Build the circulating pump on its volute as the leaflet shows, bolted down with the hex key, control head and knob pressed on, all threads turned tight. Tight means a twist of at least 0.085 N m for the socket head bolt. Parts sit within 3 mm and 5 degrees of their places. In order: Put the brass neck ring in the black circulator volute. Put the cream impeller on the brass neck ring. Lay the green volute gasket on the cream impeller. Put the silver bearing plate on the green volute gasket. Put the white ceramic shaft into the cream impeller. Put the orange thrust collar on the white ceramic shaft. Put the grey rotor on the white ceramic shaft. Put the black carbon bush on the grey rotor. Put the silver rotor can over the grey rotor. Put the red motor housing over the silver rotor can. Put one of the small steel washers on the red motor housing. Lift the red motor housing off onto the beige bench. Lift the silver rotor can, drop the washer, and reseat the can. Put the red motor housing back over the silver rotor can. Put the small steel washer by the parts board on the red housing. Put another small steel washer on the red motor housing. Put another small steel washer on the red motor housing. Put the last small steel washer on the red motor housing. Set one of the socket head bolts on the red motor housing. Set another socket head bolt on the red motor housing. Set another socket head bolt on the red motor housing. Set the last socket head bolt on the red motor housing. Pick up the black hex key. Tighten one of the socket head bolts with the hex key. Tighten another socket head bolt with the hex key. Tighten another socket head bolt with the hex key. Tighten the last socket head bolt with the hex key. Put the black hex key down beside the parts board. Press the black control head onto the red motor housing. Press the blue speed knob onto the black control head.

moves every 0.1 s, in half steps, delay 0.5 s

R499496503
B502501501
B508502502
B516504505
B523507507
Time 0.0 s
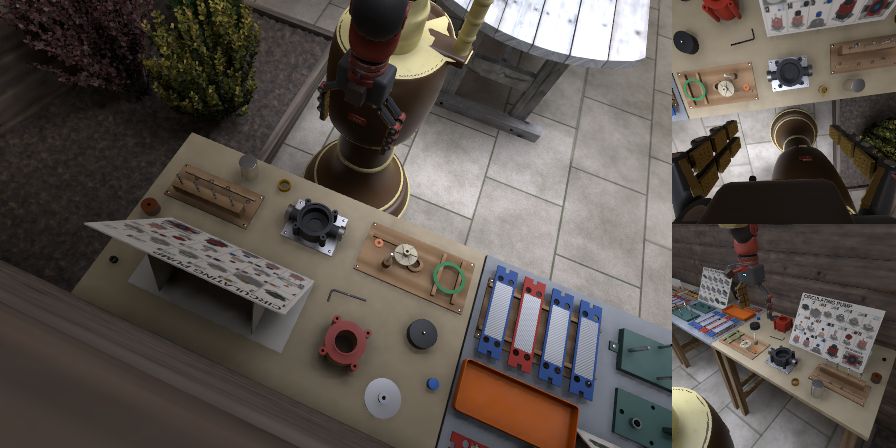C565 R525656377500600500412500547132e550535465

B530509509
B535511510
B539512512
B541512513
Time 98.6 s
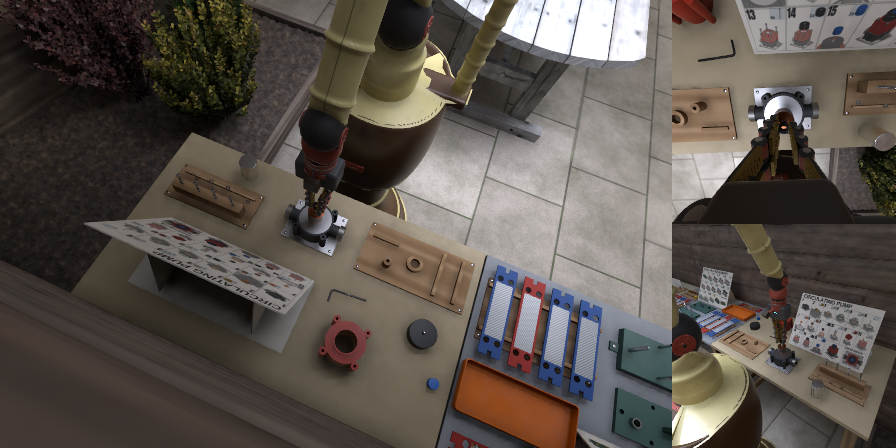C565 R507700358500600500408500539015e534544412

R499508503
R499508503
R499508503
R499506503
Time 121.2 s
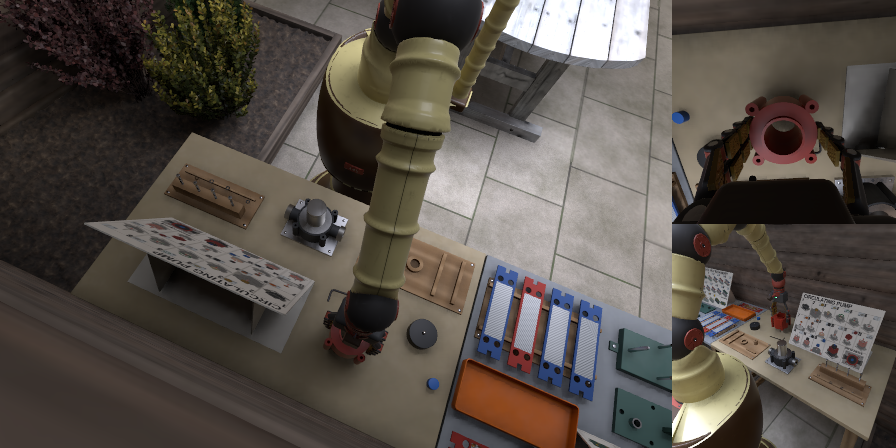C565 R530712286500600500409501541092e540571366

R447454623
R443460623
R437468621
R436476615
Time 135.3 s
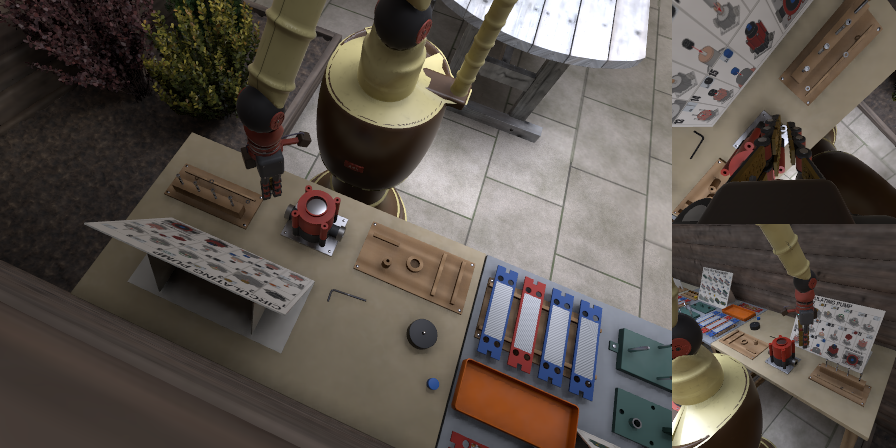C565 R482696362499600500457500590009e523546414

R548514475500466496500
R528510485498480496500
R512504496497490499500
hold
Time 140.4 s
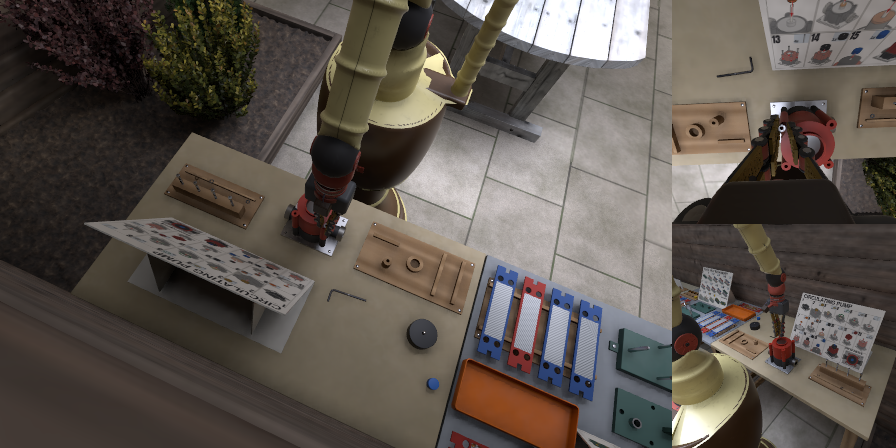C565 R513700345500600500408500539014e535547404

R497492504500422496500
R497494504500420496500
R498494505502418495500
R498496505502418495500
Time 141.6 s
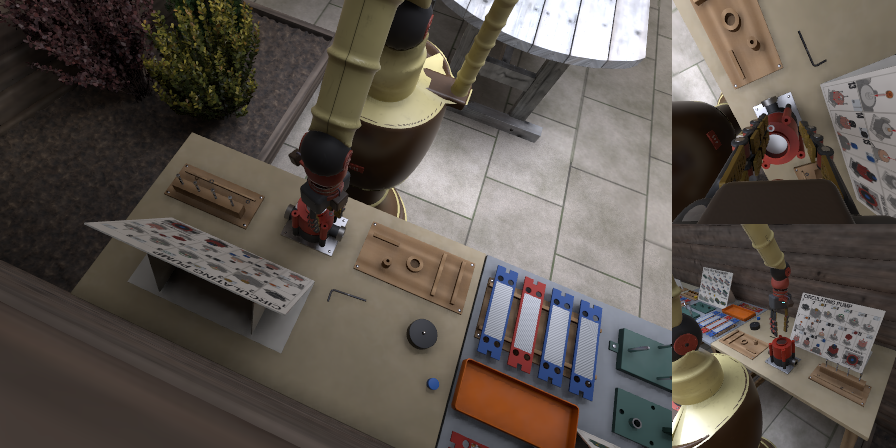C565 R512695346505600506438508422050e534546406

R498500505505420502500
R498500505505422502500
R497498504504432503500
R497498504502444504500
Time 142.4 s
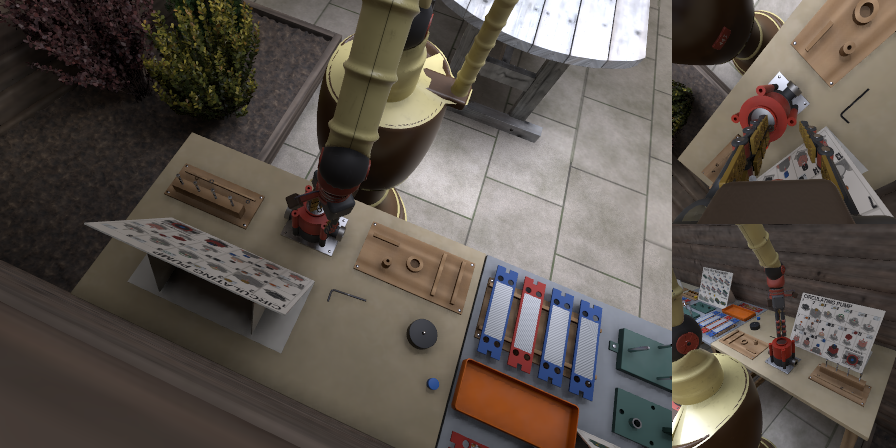C565 R512695347493599514547516413050e537547402

hold
hold
hold
hold
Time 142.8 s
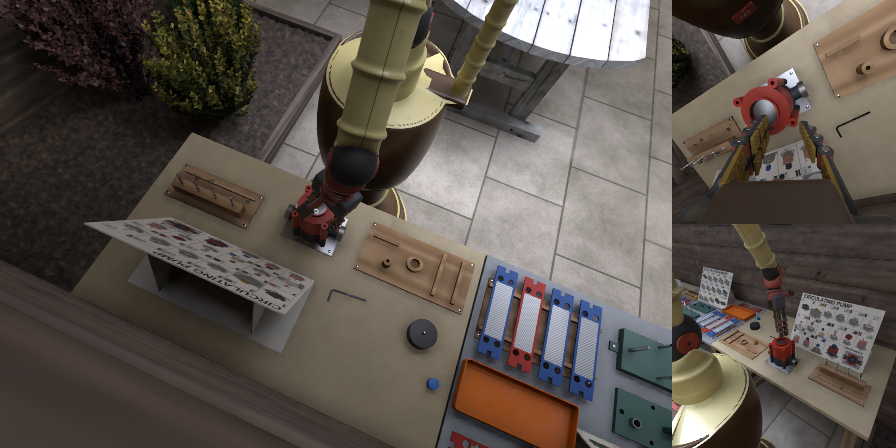C565 R511695347488598512567517428050e538546403

hold
R497506504
R496514505
R496516505
R497510504
R498506505
R497502506
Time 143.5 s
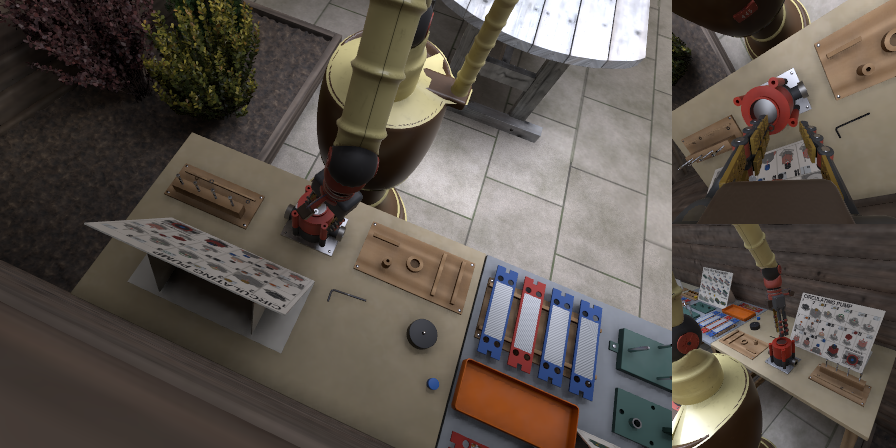C565 R511695347488599512568517428050e538546403

R495498507
R495498507
R495498507
R495498507
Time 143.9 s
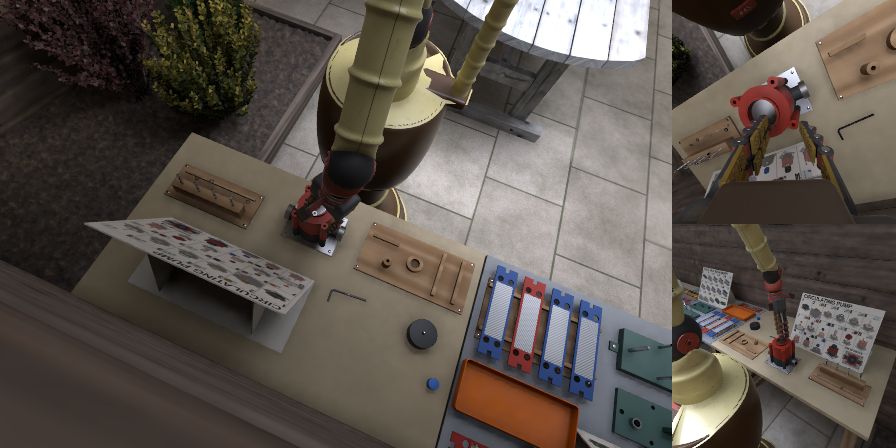C565 R511699347488599512568517428050e538547401

hold
hold
R501494502
R503490501
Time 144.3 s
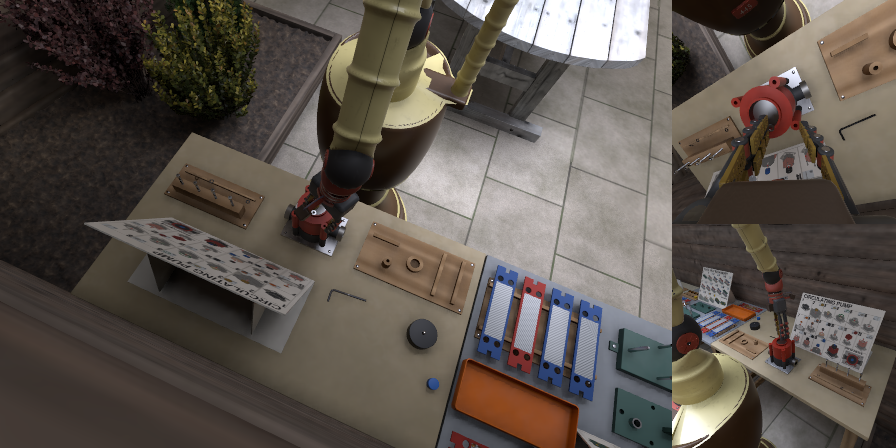C565 R510699348488599512568517428050e537547401

R502486499
R502486499
R502490499
R500494500
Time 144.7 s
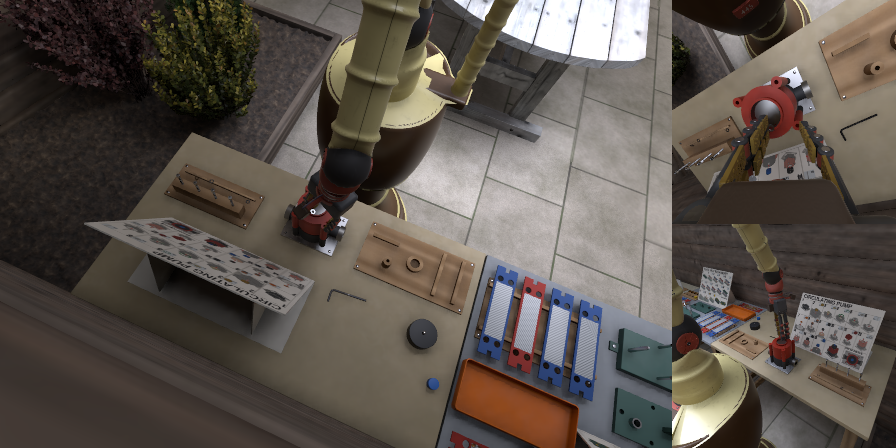C565 R510699348488599512568517428050e537547402

hold
hold
hold
hold
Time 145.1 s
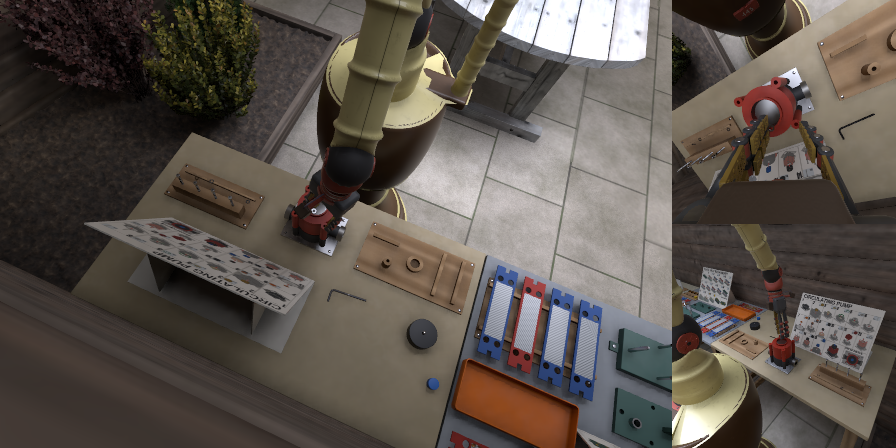C565 R510697348488599512568517428050e538547402

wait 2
R486494503496508497500
R472490503493518495500
R462488509486524491500
R458490520485528490500
R466492534486528491500
R476496544487524493500
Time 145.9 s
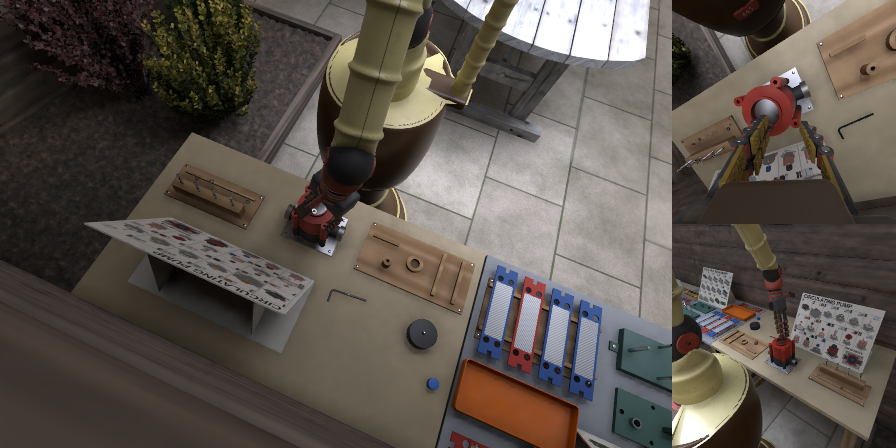C565 R510697348488599512568517428050e538547403

R490498550490520494500
R500502552493516495500
R509504552494512497500
R514506549495510498500
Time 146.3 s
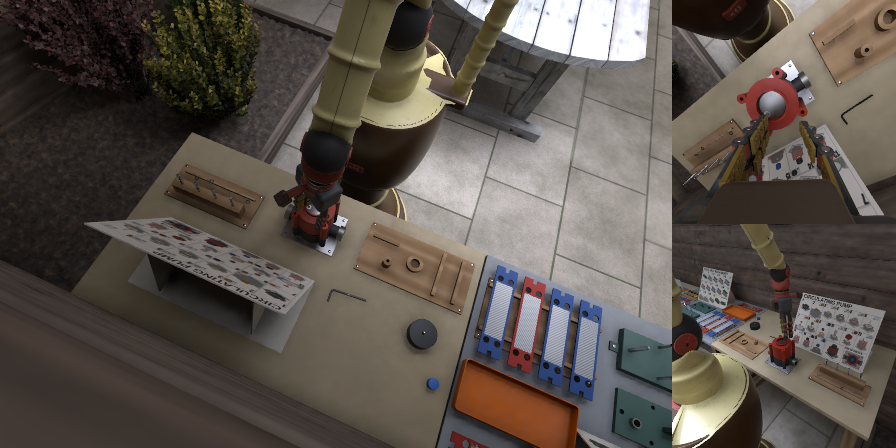C565 R503695349495600506556508418050e534545407

R517504541497508499500
R513502529499506498500
R507500517
hold
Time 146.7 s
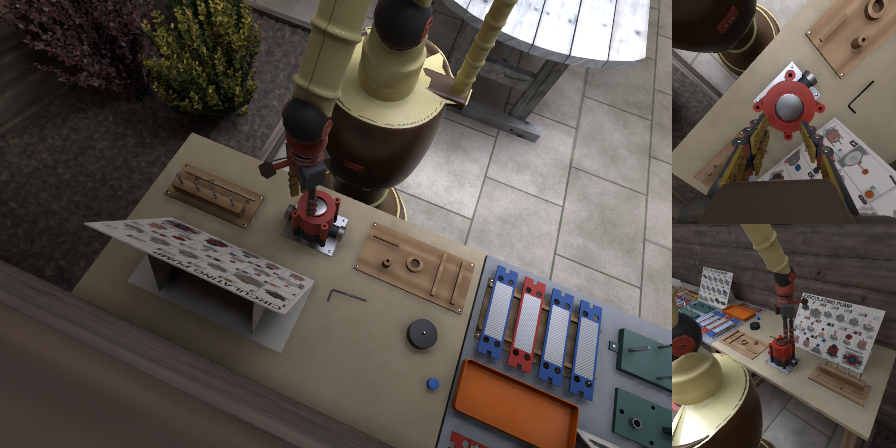C565 R501695358501600498543498410050e533543415

hold
hold
hold
hold
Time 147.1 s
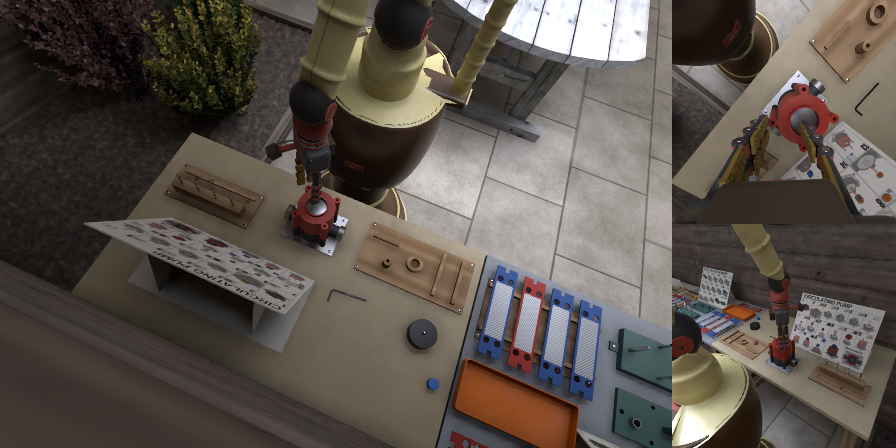C565 R504697366501600495537495407050e535542421

hold
R499490503500502500500
R500484500500508500500
R501482497500524500500
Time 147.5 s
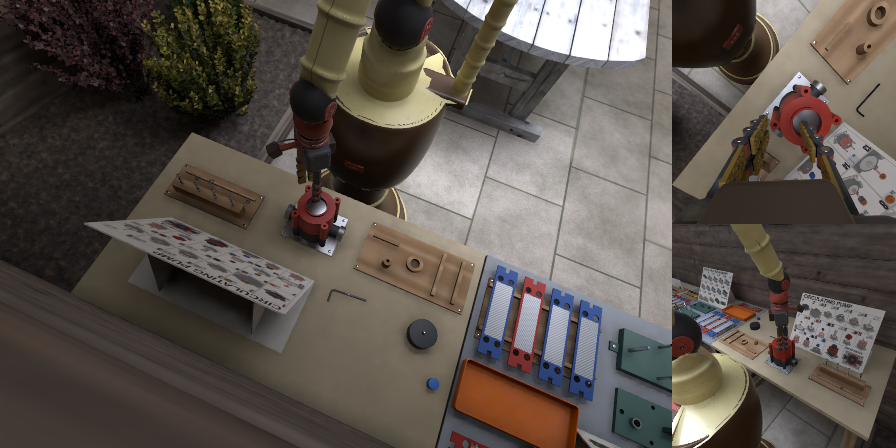C565 R504697367502600496537495407050e535542421

R503486496500540500540
R502488495500558500540
R503490492500570500540
R504492491502576499540
R504494491502576499540
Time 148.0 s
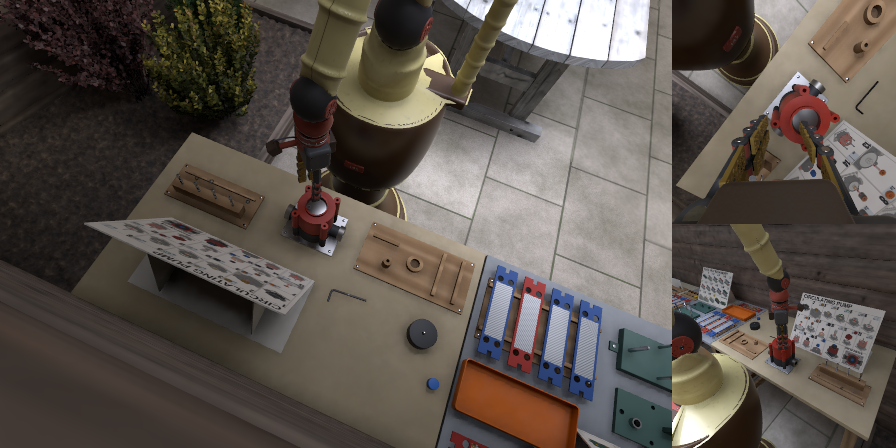C565 R504695367502600496533495406050e535541422

R504496491502576499540
R504496491500576500540
R503496492499578498538
R503496492501578497500
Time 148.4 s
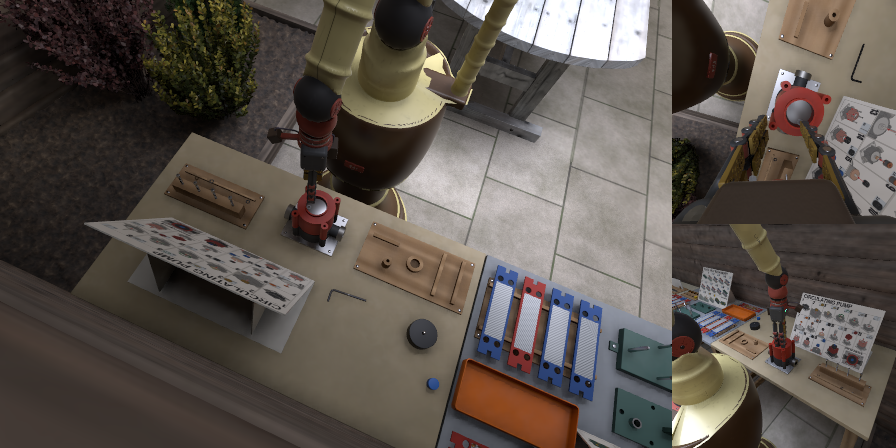C565 R504693365500600496490496401056e537540422

R503498492501576497500
R504500491501576497500
R505500493499576498500
R505502493499576498500
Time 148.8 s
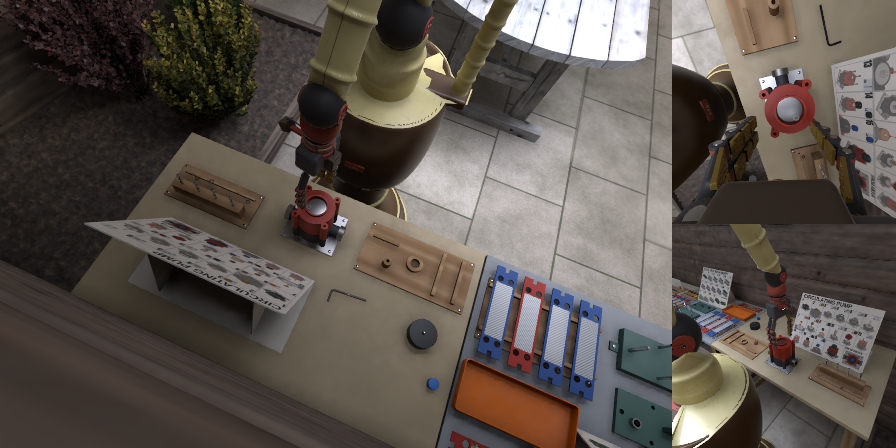C565 R505693363498600498439497421089e537540421

R503502494499576498500
R503506492501572497500
R503508492499562498500
R502510495499550498500
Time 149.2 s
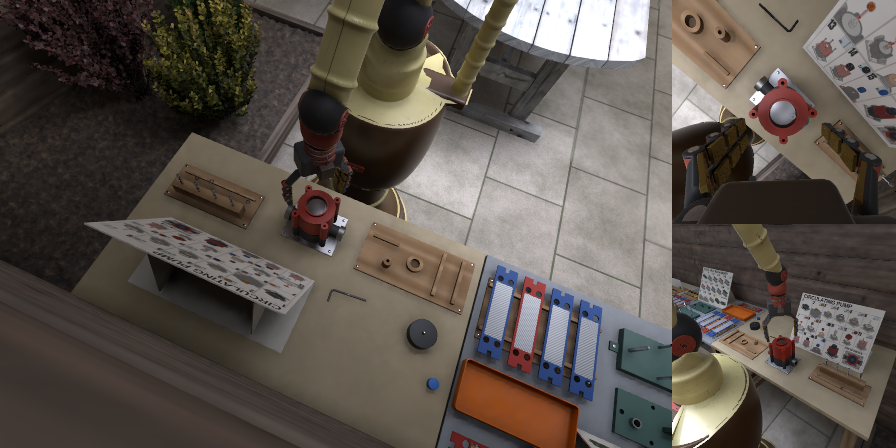C565 R506693361499600499406499466114e537541419

R502510499499532498500
R501512502499518498500
R501508502500508500500
hold
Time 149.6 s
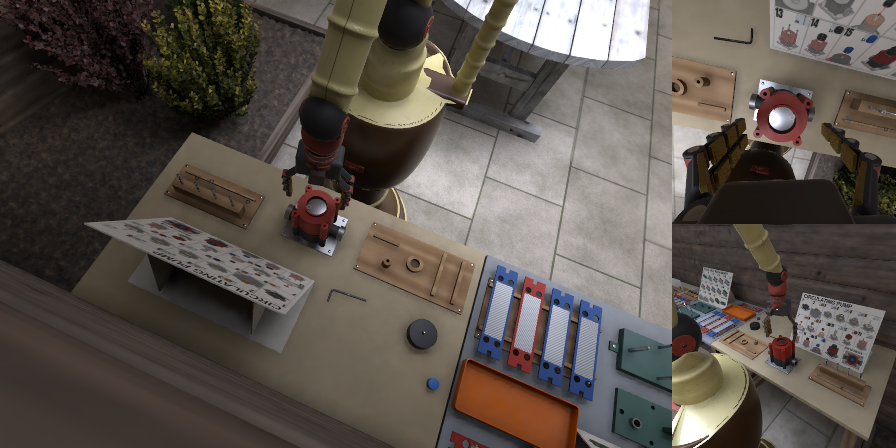C565 R507695359500600500402499519114e536542416

hold
hold
hold
hold
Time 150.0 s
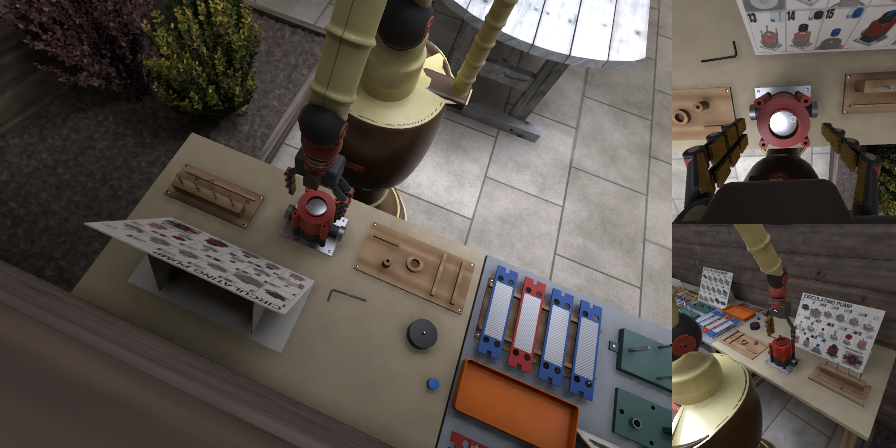C565 R507697358500600500408500540114e535543413

hold
R499508503
R499520503
R499534503
R499540503
R501534502
R501522502
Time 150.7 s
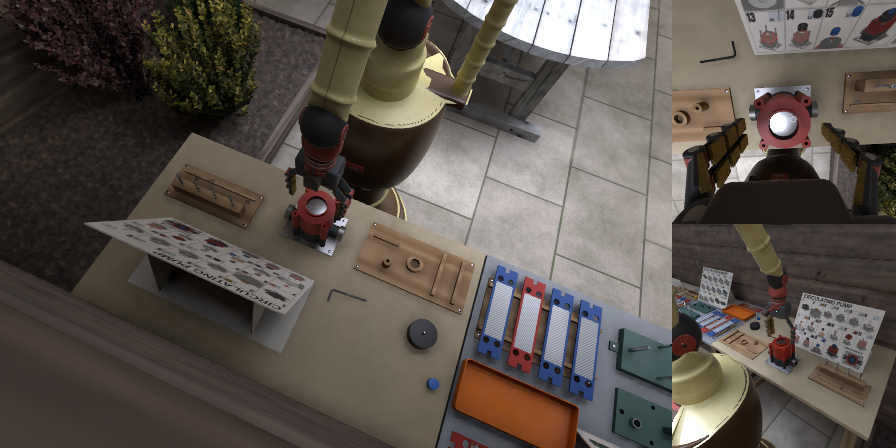C565 R507698358500600500408500540114e535543413

R499508503
hold
hold
R501498502497500499469
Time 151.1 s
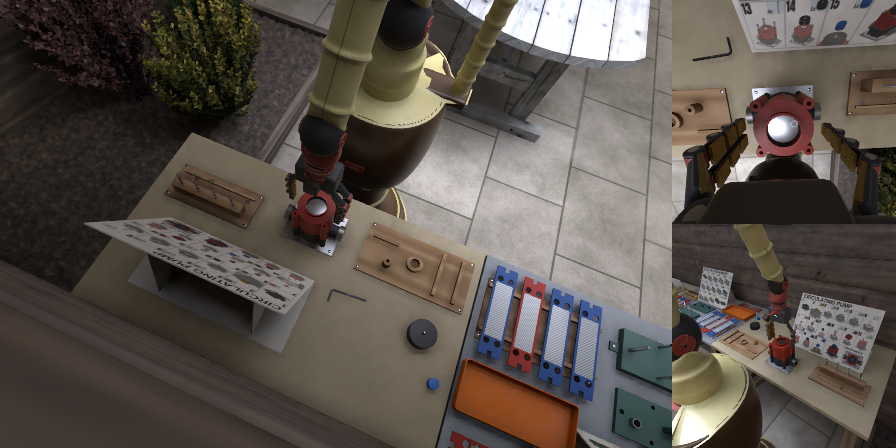C565 R507704358500600500408500540114e532546408

R501498502
R499498503500500500500
hold
hold
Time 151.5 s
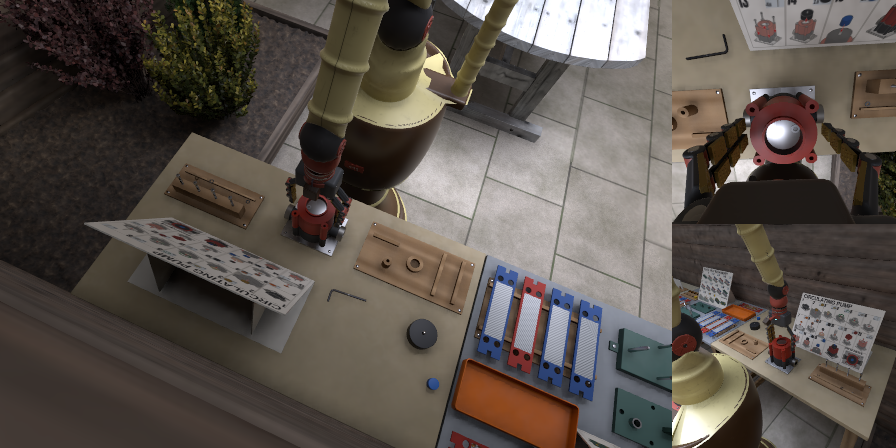C565 R507708358500600500408500540114e531548406

hold
hold
hold
hold
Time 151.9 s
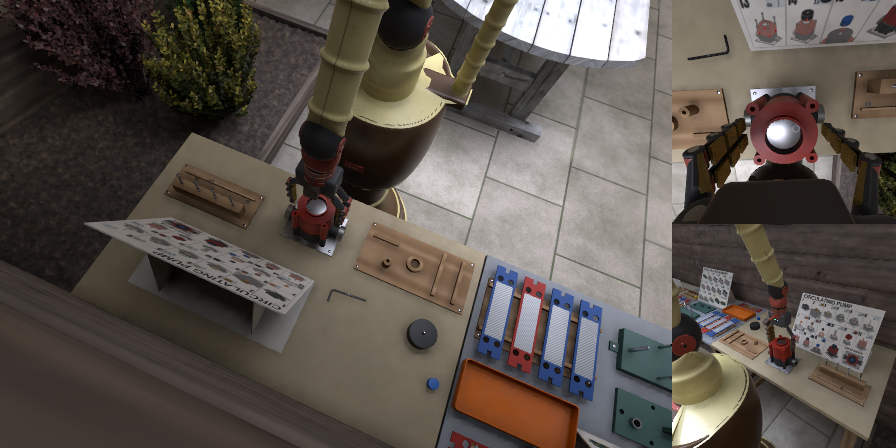C565 R508708358500600499408500540114e531548406

hold
hold
hold
hold
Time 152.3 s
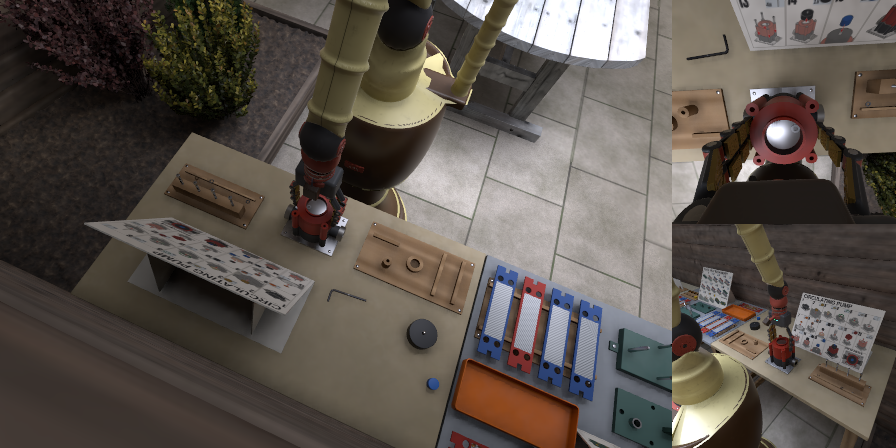C565 R507708358500600500408500540092e531548406

hold
R499488503
R499478503
R498466501
R500458500
R501450502
R499452503
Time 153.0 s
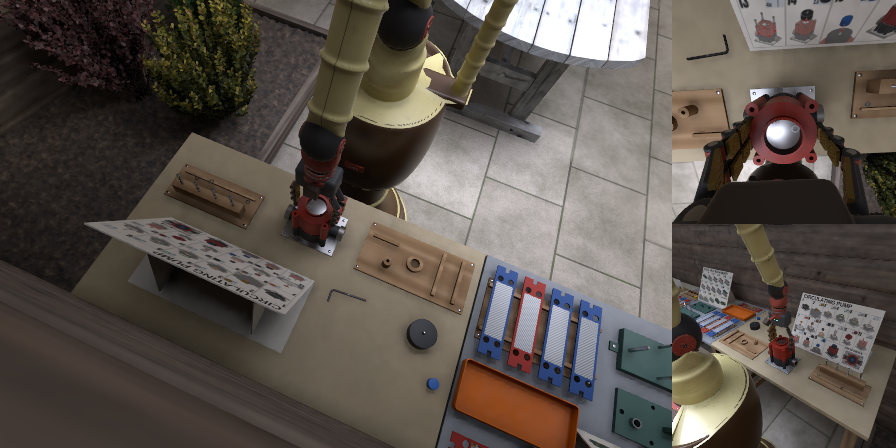C565 R507708358500600500408500540092e531548406

R498456501
R498464501
R498462501
R499462503
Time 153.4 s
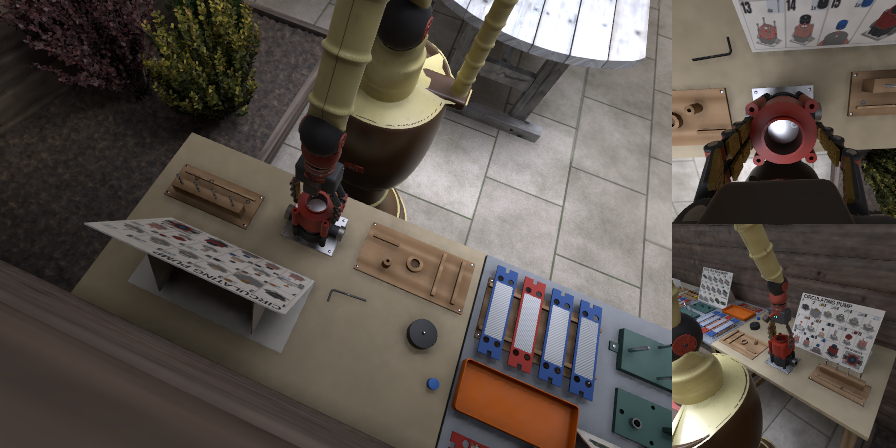C565 R508703358500600500408500540092e533546409

R501460502
R500458500
R498460501
R499468503
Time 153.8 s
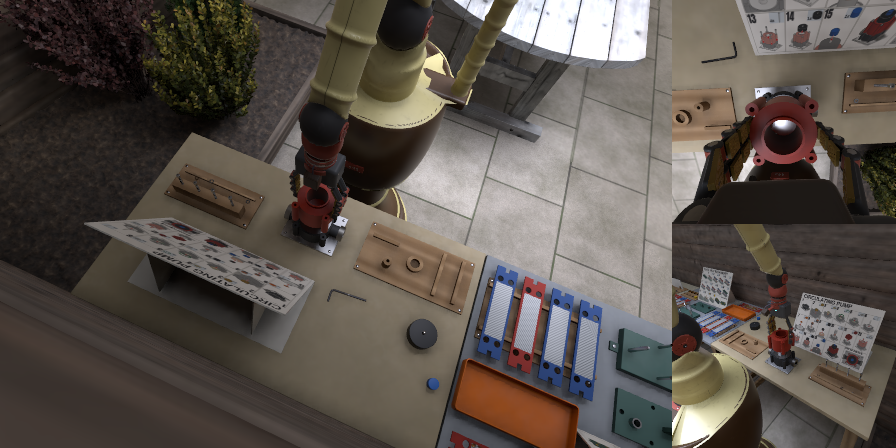C565 R507696358500600500408500540092e535543414

R499478503
hold
hold
hold
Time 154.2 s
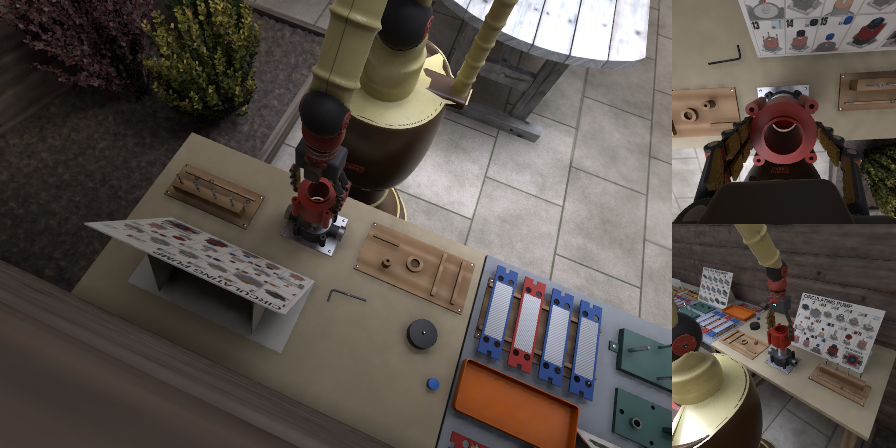C565 R508689358500600500408500540092e537540419

R501476497
R504464486
R516460453
R528470420
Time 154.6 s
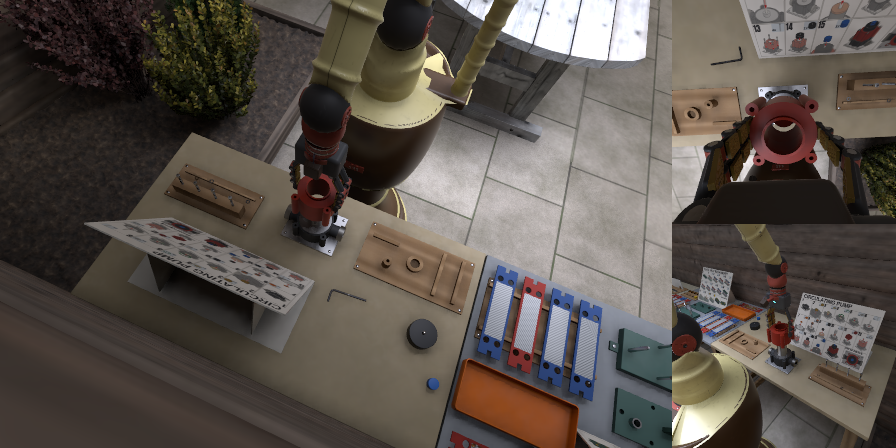C565 R508687358500600500408500540092e538539421

R537484390
R539498377
R539510377
R539514382
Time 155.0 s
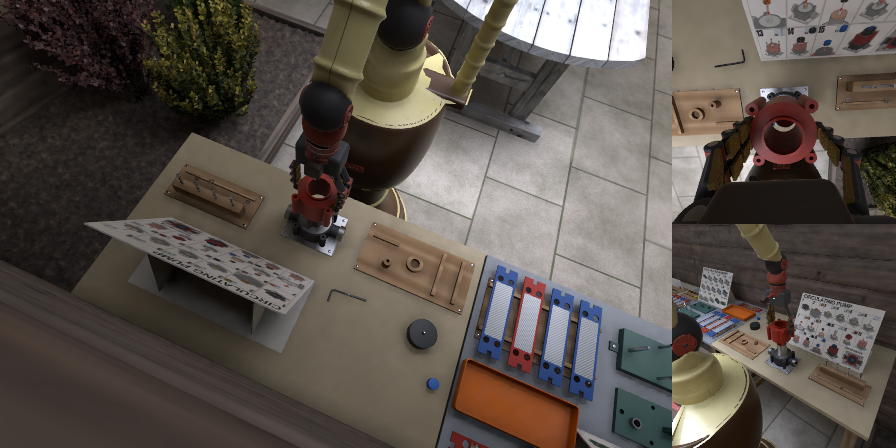C565 R508684355500600500408500540092e539538422

R540524386
R539534389
R536548393
R534558396
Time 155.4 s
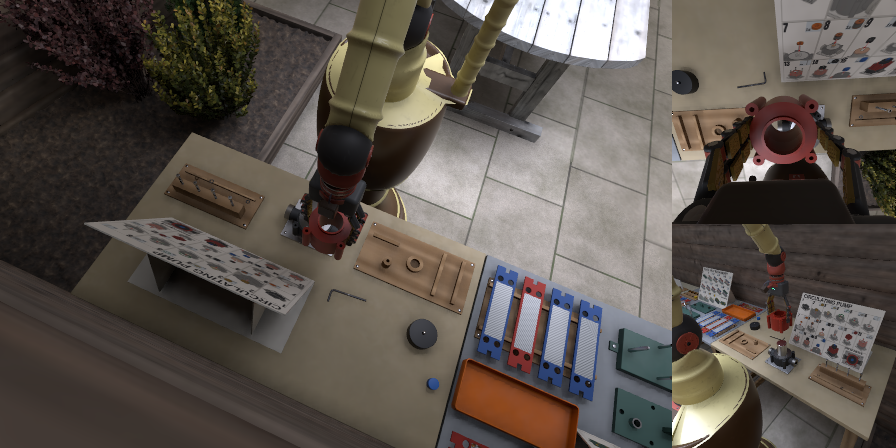C565 R516683332500600501408499540092e539542409

R528572408
R523582424
R515582451
R509570475
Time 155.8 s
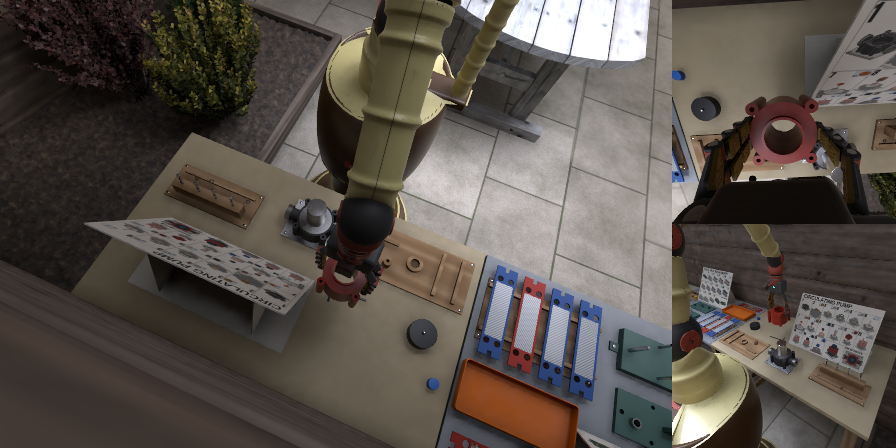C565 R524691308500600501408499540092e539551389

R503546492
R500524500
R496504502
hold
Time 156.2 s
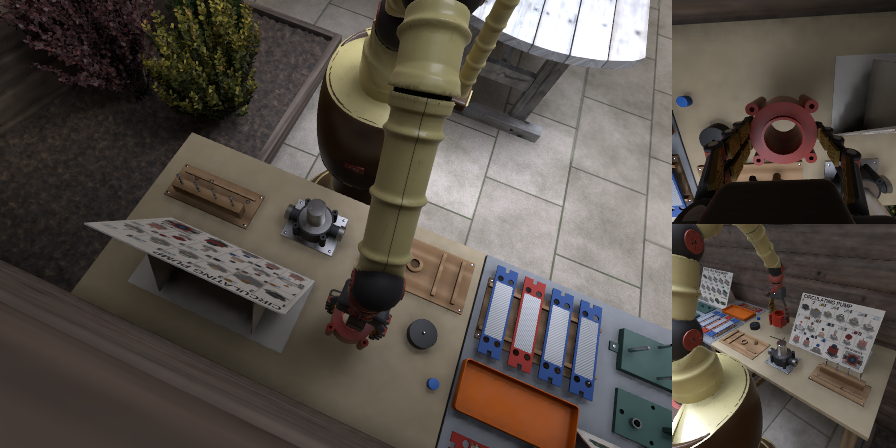C565 R530709289500600501408499540092e540567370

hold
hold
hold
R499492503
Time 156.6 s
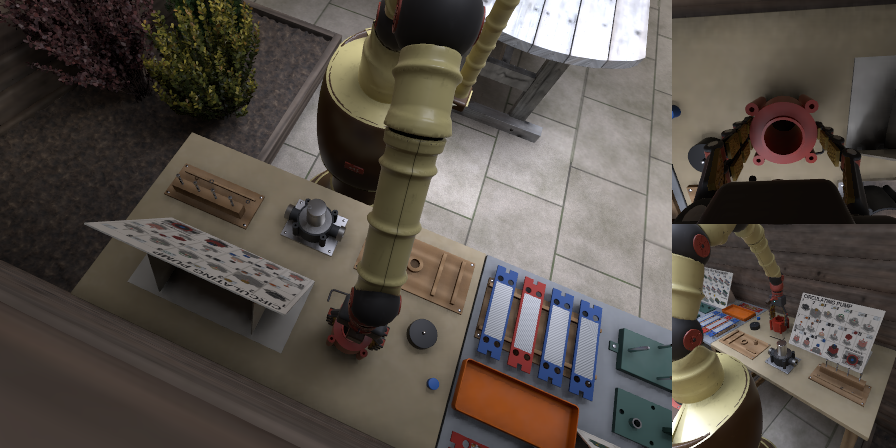C565 R531720287500600500408500540092e540575363

R499494503
R499496503
R500498500
R501498502
R499498503
R499496503
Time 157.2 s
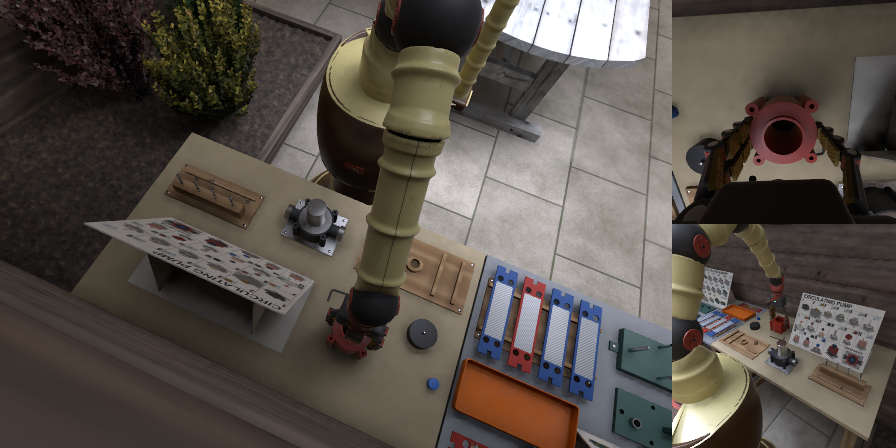C565 R531721287500600500408500540092e540576362

R499500503
hold
R499490503
hold
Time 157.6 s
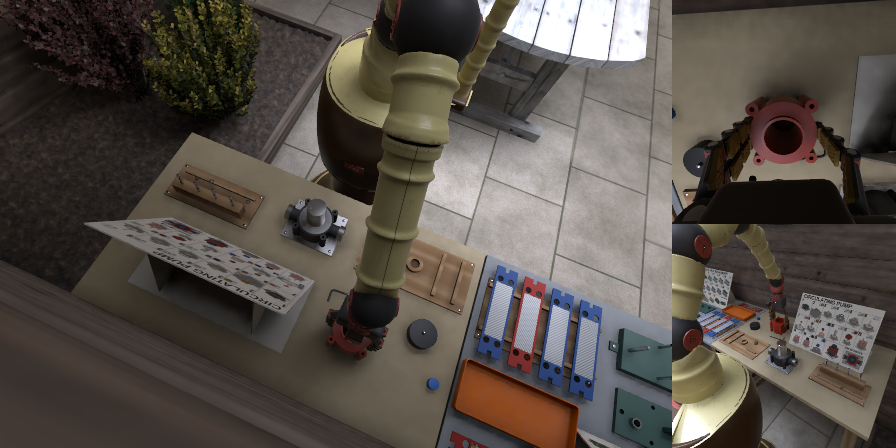C565 R531722287500600500408500539092e540577361

hold
hold
hold
hold
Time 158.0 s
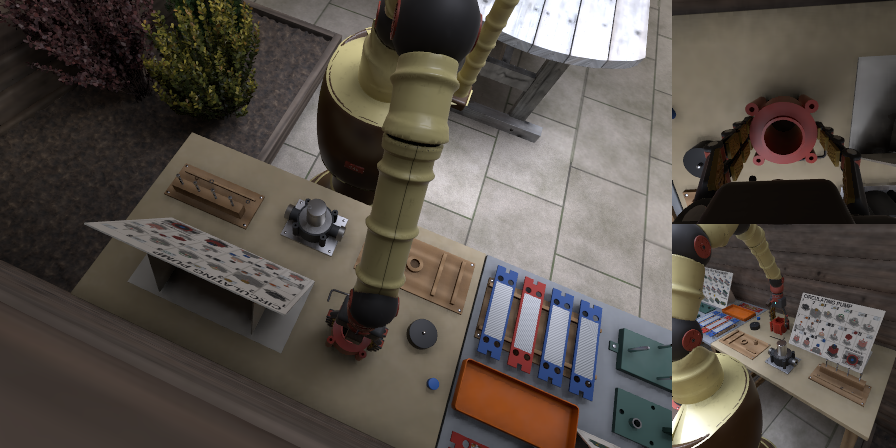C565 R531722287500600500408500540092e540578361

R499488503
hold
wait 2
R499496503500500500511
hold
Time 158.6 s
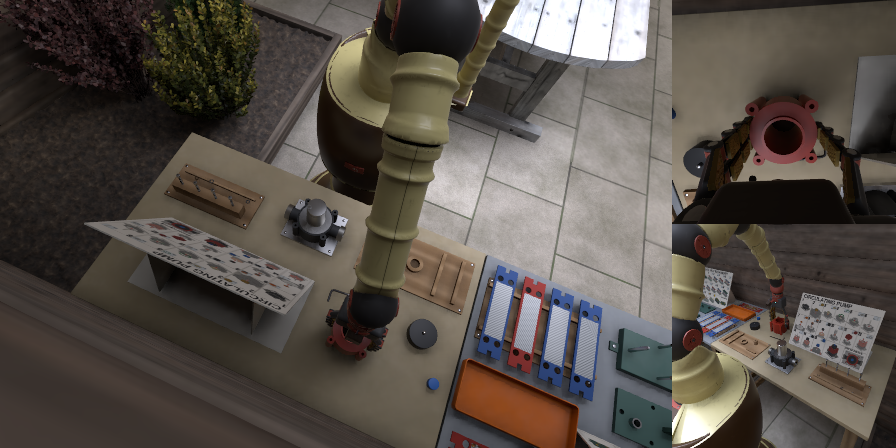C565 R531722287500600500408500540092e540577361

hold
hold
hold
hold
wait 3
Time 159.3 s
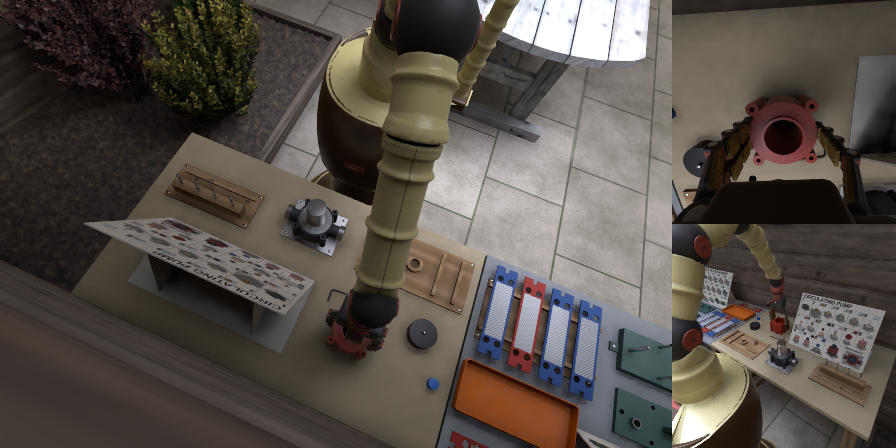C565 R531722287500600500408500540093e540577361

hold
R499482503
R498464505
R497444508
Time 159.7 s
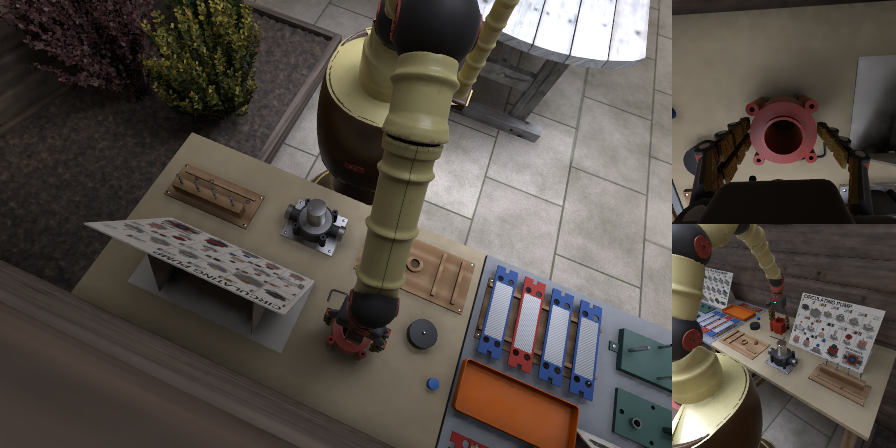C565 R531722287500600500408500540103e540578361

R494436519500504500500
R484434547500512500500
R472438580500522500465
R465448605500528500500
R461456615502532499500
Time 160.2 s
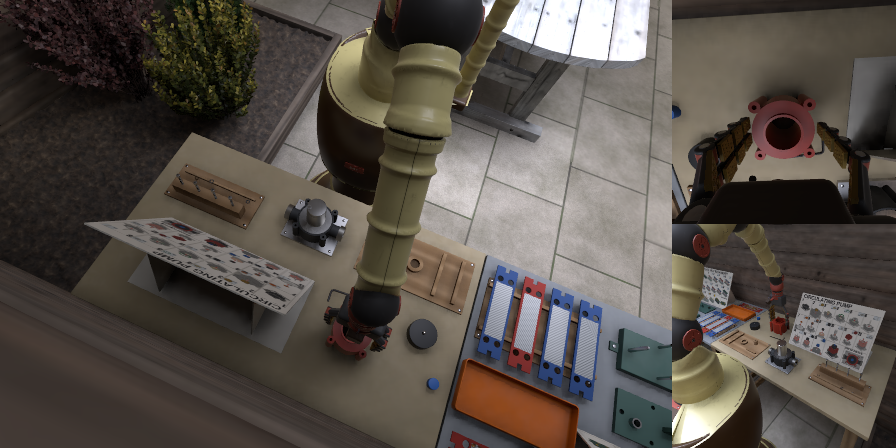C565 R531718287500600500408500540103e540576362

R460464621502532499500
R460468621502532499500
R461474623502534499500
R459480623504534500500
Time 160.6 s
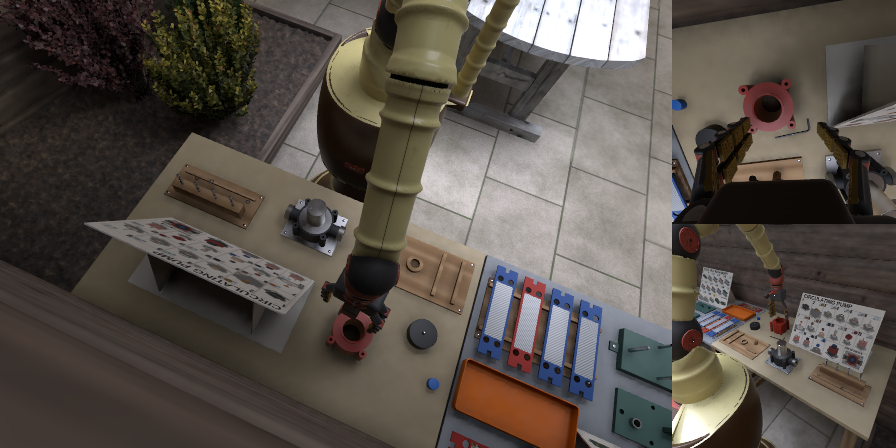C565 R527706298500600499413500549103e540564373

R459486623504534500500
R461490618503532501500
R466498604503528501500
R472504585503522501500
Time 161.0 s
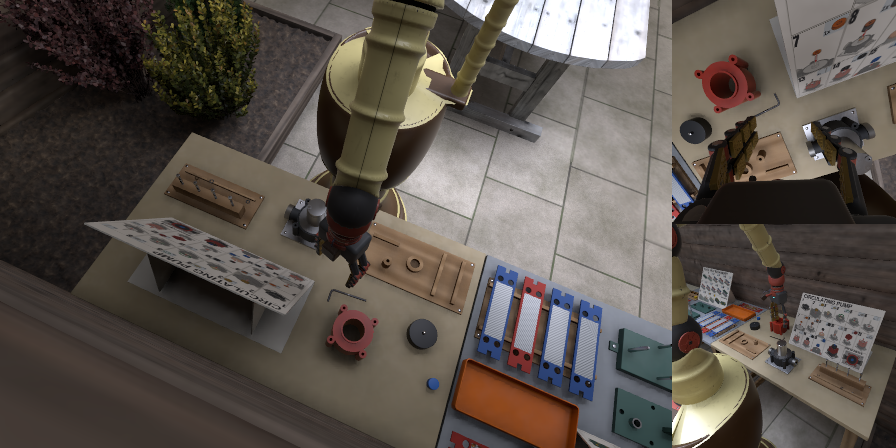C565 R519698323500600498427502568082e537552390

R481506558503516501500
R487506536503510501500
R493504517
hold
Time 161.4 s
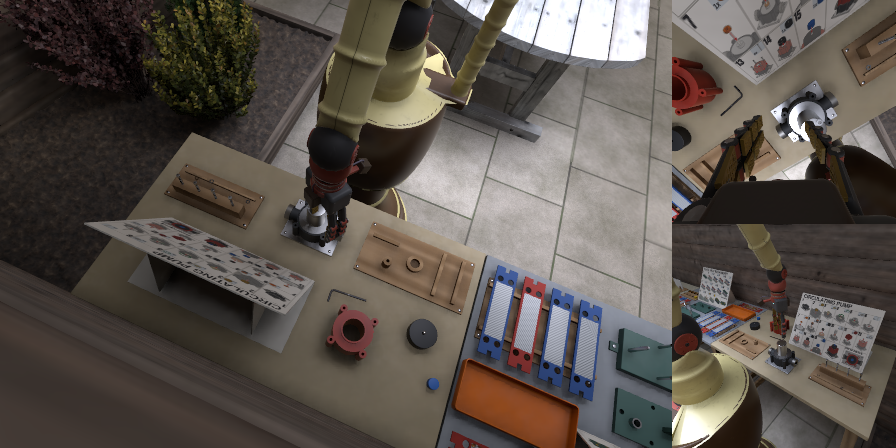C565 R511696347500600498445502583068e536545407

hold
hold
hold
R499496503
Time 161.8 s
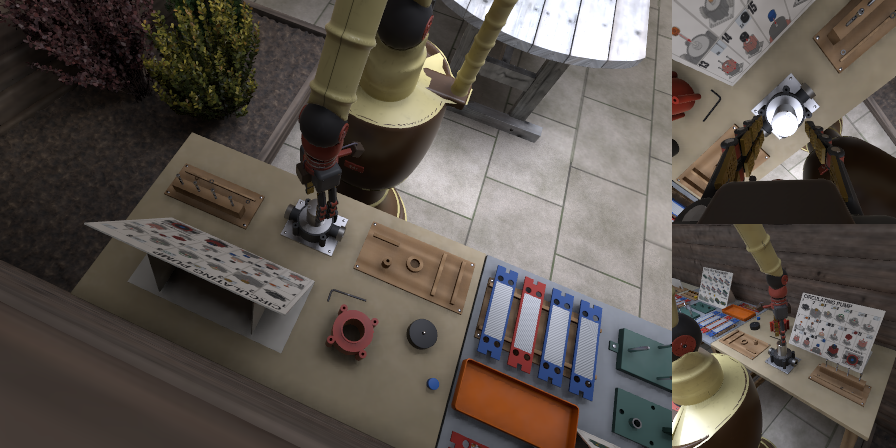C565 R507698358500600499454501589068e535543413

hold
hold
hold
R499500503500510500500
R499504503500522500500
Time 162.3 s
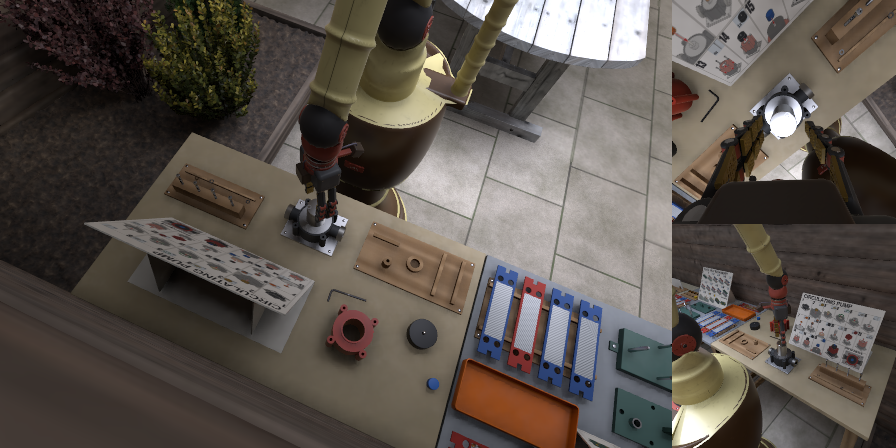C565 R507698358500600500454500589068e535543413

R501506502500534500500
R501510502500540500500
R501518502500534500500
R501528502499522498500
R500530500
R498526501500502500470
